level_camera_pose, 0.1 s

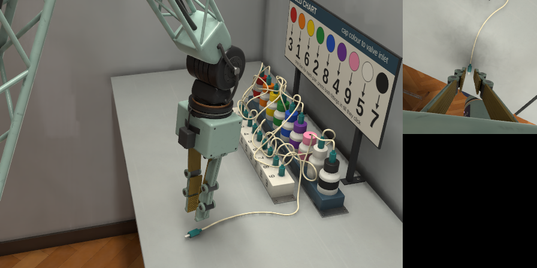R -14 695 790, -11 99 -8, 58 0 -82, 26. Base. Camera 1630, 0 54 84, 100 1 0
R497674447489599492558500418026 B500500500

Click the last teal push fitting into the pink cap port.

R496676447
